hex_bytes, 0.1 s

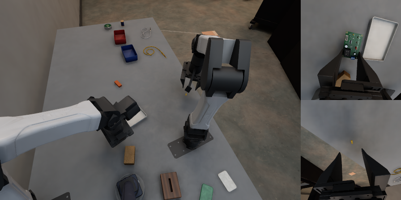R 197 573 512, 2 98 17, -97 -2 25, 60. L -159 575 308, -9 96 26, 81 -8 58, 44. Camera 637, 0 80 60, 100 0 0

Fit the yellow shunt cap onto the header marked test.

80080080080080080035C7AD8667CB7347D48027B5
